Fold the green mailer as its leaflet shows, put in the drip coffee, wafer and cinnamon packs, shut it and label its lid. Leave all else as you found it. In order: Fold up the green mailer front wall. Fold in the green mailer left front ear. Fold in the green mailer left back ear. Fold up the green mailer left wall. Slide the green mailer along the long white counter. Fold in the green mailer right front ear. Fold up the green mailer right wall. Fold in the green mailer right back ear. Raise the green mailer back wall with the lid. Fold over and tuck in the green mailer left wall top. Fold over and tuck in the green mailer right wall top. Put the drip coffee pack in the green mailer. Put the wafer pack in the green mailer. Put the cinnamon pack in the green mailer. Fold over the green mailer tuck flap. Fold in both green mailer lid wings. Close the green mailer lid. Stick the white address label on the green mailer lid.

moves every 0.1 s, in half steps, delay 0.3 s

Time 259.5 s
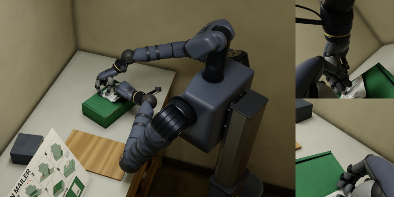C543 R453848638492595469400493502009t515534624i524559625m506556624r490540566l479539560e559794662 L473845634459585534567553448023t515475624i524436625m507436625r490459562l478461556e491837528

Rt500501500m500512506 L520498484485498479500t500496500r500500502l500500502
Rt501502500 L510502490491500487500t500494500r500500502
Rt501502500m501512506
Rt501502500 L495504503497500499500t500497500
Rm500513506
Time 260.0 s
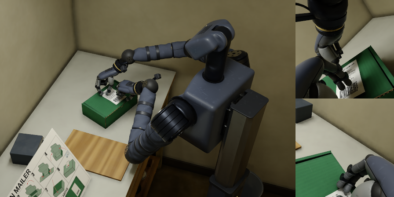C543 R454848638492595470400493502009t514533624i524559625m506557625r490540566l479539560e559794662 L479845629477596517578529444025t515475624i524434625m507435625r490459565l479461559e494837534

Rm500513506
hold
Rm500514506
L493504505
L492504506
Rm500515506 L492504506
L493504505
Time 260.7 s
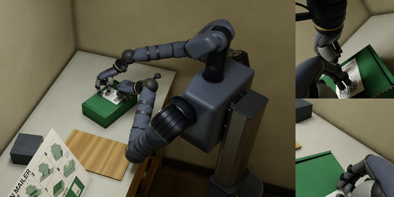C543 R454848638492595470400493502008t515535624i524559625m506557625r490540566l479539560e560794662 L479845630477596516578528444022t515472624i524434625m507435625r490459565l479461559e494837535

hold
hold
R505518504t500496500i500504500m500520506 L483486478501510502500t500502500i500498500m500498500
R507508507m500521506 L466468451501520502500t500504500i500496500m500496500
R510498508m500520505 L451454429503528501500e435492416
R513492508t500496500i500503500m499518503 L444450422504532502500t500504500i500496500m500496500
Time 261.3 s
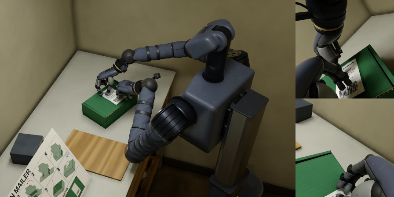C543 R454848638492595469400493502008t515535624i524559625m506558625r490540566l479539560e560794662 L478845630477596516578528443022t515472624i524434625m507435625r490459565l479461559e492837533

R517492510t500496500i500503500 L434458424502530503500t500503500i500497500m500497500
R522494514t500496500i500503500m500497498 L426468432501526502500t500504500i500496500m500496500
R523496513t500496500i500504500m501490496 L422474439503522501500t500504500i500497500m500496500
R521500512t500496500i500504500 L419480442503520501500t500504500i500496500m500496500
R514506510m500495498 L416482444503518501500t500504500i500496500m500496500
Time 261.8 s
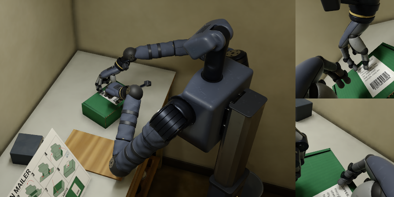C543 R457847640494595469400495503028t515529624i524564625m506581630r490540566l479539560e563793664 L465834613480595524562531428033t515477624i524429625m507429625r490459565l479461559e478834513

R511514509t500498500i500502500 L416482444501518502500t500504500i500496500m500497500
R509522506 L426484449501518502500t500505500i500496500m500496500e464436423
R506528505 L440486459503514501500e474444438
R505526504 L465492478
R507522500 L487500495
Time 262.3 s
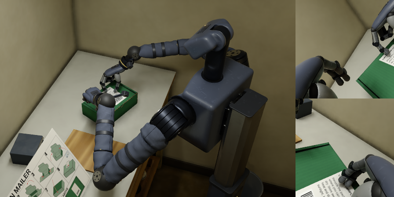C543 R462848643494595469400495503030t515525624i524569625m506570626r490540566l479539560e567793666 L444828597483594529546533418045t515483624i524423625m507423625r490459565l479461559e466821488

R515504487
R527486472
R535488459e527486515
R538500457
R530520472
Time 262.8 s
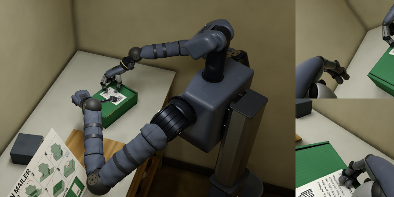C543 R464848642494595469400494502031t515525624i524570625m506570625r490540566l479539560e570793667 L435826591485594531541534415051t514486624i524420625m507420625r490459565l479461559e462813480

R512532492
R502526503
hold
R504524502
hold
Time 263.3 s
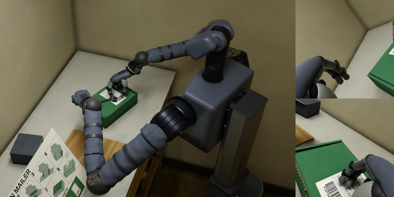C543 R470849635493595469400493503030t515524624i524570625m507569624r490540566l479539560e574793668 L436826591485594531541535416051t514486624i524420625m507420625r490459565l479461559e462813480

hold
Rm499501502
L499500503
hold
Rm499502502 L499500503
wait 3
